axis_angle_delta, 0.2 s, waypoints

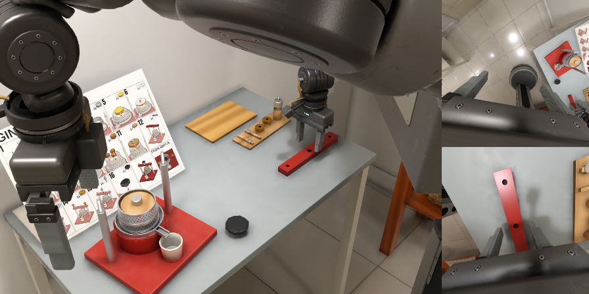R 161 -458 52, 0 0 -100, 70 -72 0, 54. L 547 283 518, 0 0 -100, 0 -100 0, 110. Base. Camera 375 672 909, 2 -79 -61, -100 -1 -2

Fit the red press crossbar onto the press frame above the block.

right position: -0.1 0.0 -2.6
left position: 0.0 0.0 0.0
